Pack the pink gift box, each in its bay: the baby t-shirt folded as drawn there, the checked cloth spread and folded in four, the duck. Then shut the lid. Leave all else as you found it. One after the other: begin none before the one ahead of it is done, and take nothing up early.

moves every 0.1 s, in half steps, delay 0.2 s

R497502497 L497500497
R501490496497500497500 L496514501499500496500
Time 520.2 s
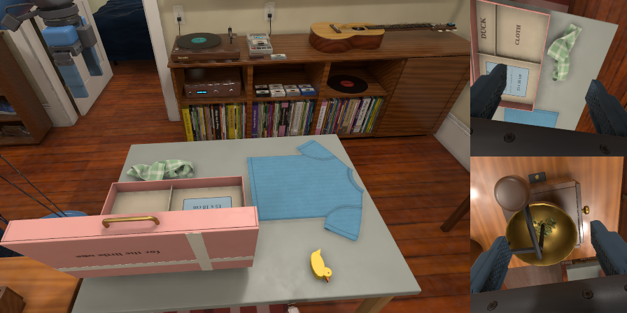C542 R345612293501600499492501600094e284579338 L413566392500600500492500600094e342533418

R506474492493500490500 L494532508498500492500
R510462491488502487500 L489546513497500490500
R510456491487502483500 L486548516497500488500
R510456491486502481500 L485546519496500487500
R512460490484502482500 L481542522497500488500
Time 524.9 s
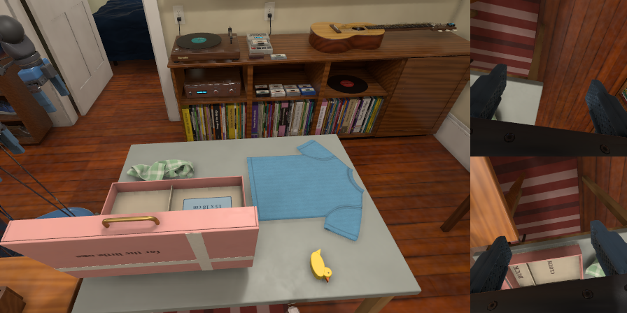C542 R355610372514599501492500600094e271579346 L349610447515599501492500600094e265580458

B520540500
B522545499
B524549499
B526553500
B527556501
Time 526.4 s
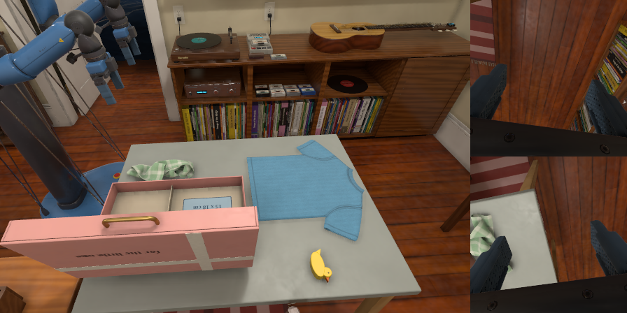C542 R393611461513599502493499600094e312580438 L388610537514599502493499600094e304580548

B527556500
B525552500
B524547500
B522542500
B520538499
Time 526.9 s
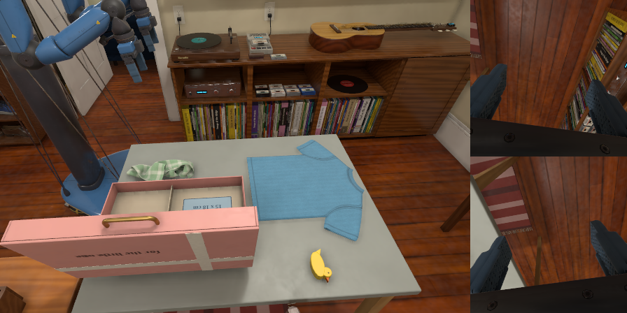C542 R405610497514599501493500600094e324580470 L399610572514599500492501600094e316580580

B517533499
B514529500
B511523500
B508517500
B505510500
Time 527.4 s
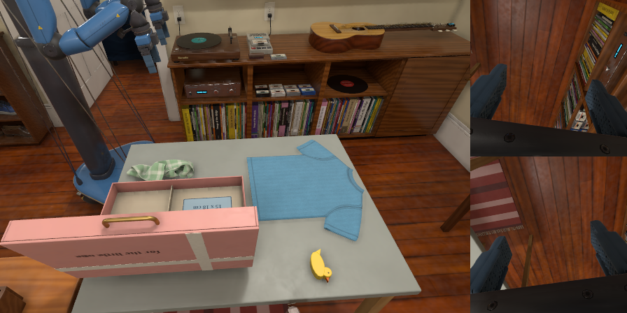C542 R414610516514599501493500600094e333580491 L408610591514599501493500600094e325580601

B503504500
hold
hold
hold
hold
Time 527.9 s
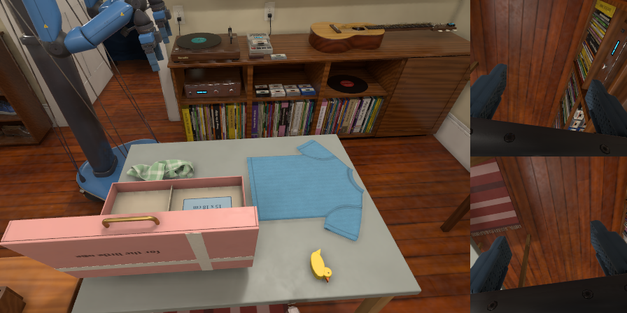C542 R415610519514599501493500600094e336580496 L410610594514599501493500600094e328580606

hold
hold
B502500500
B505500499
B508500499
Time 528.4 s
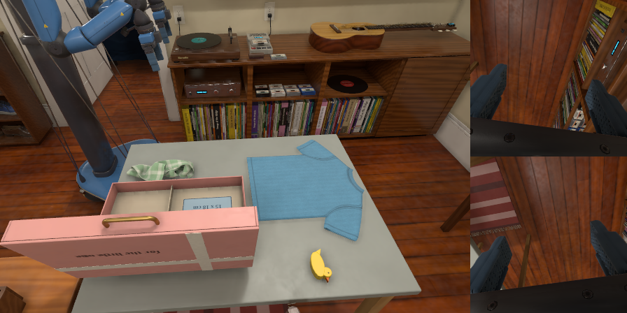C542 R415610519514599501493500600094e335580496 L410610594514599501493500600094e328580606

B511501499
B514501498
B517501498
B519501498
B521502497
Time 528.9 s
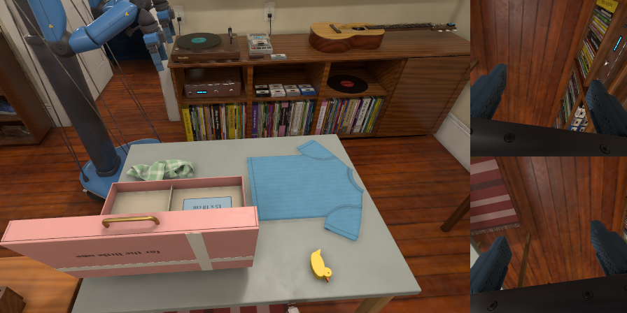C542 R420610519514599501493500600094e340580497 L414610594514599501493500600094e333580607

B523502497
B526502497
B529502497
B531502496
B532502496
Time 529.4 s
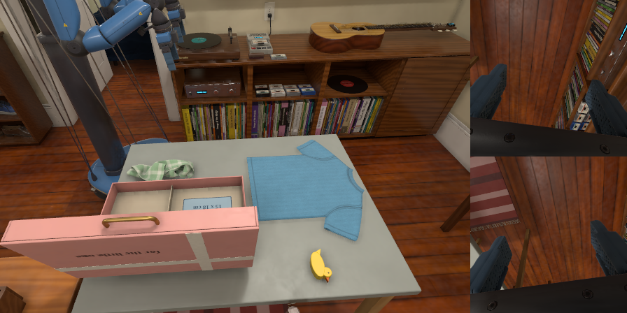C542 R433610520514599501495500600094e352580498 L429610595514599501494500600094e345580609

B534502496
B536502495
B538503495
B539503495
B540503495
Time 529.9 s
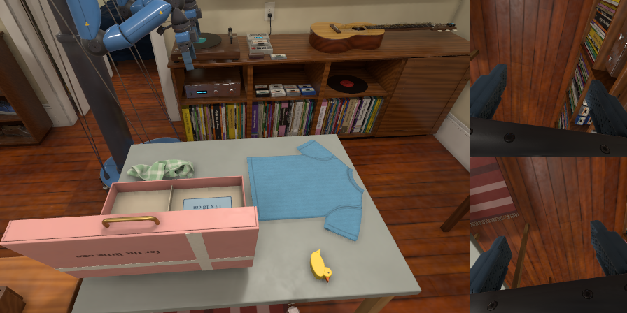C542 R451610520514599501496500600094e369580500 L448610596514599501496500600094e364580611

B541502495
B542503495
B543503495
B543503495
B543503495
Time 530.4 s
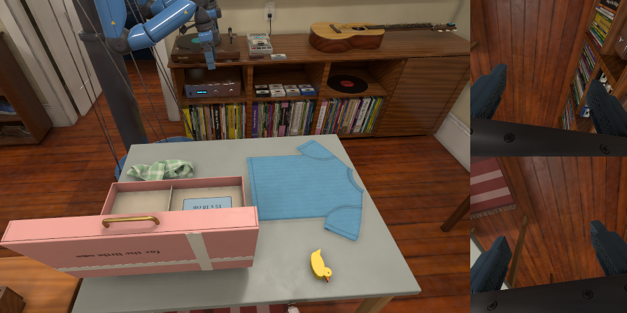C542 R473610521514599501498500600094e390580502 L472610596514599500498500600094e388580613

B543503494
B544503494
B544503495
B543503495
B541502495
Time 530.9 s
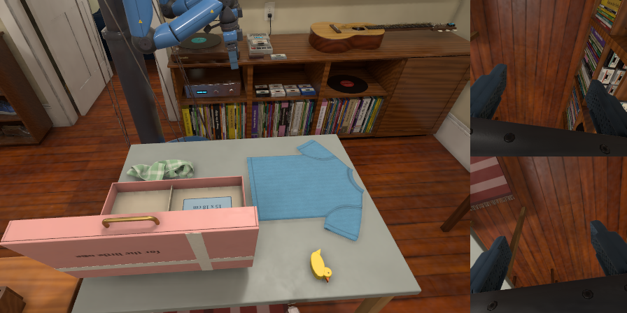C542 R496610521514599500500500600094e413580504 L496610597514599500500500600094e413580615

B540502495
B540503495
B539503495
B537503496
B536502496
